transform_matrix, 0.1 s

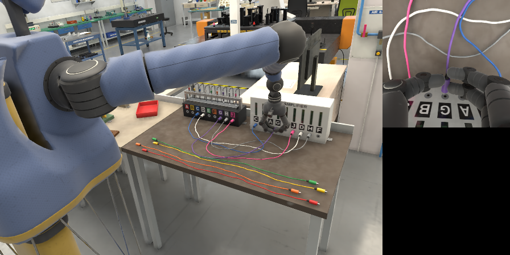R 876 -468 57, 10 1 -100, -4 100 1, 3, tips 0 -14 158, 15 10 160, -15 13 160. Base. Camera -346 -898 779, 70 55 -47, 57 -81 -10
matrix: -0.995 -0.038 0.096 0.876 -0.037 0.999 0.010 -0.468 -0.096 0.006 -0.995 0.057; gripper: 0.003; thumb: 0.000 -0.014 0.158; index: 0.015 0.010 0.160; middle: -0.015 0.013 0.160
base: 0.000 0.000 0.000

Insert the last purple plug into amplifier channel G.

matrix: -0.990 -0.095 0.105 0.889 -0.094 0.995 0.013 -0.466 -0.106 0.003 -0.994 0.040; gripper: 0.000; thumb: 0.000 0.008 0.143; index: 0.015 -0.008 0.149; middle: -0.015 -0.006 0.149
